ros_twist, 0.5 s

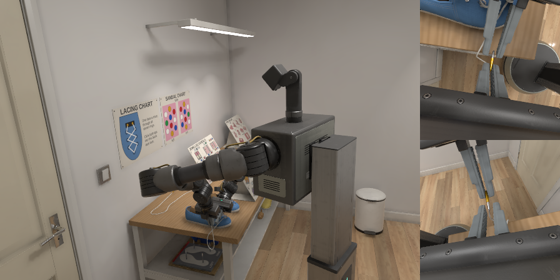R 431 102 81, -21 83 -52, 96 29 7, 13. L 418 140 92, 17 -34 -92, -96 -28 -7, 5. Base. Camera -529 1066 852, 68 -69 -25, -72 -69 -7

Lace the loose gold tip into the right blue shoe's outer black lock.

right_twist: {linear: {x: 0.020, y: -0.064, z: 0.009}, angular: {x: -0.22, y: -0.11, z: -0.04}}
right_gripper: {position: 0.017}
left_twist: {linear: {x: 0.017, y: -0.038, z: -0.023}, angular: {x: -0.17, y: -0.15, z: -0.02}}
left_gripper: {position: 0.000}
cmd_vel: {linear: {x: 0.000, y: 0.000}, angular: {z: 0.000}}
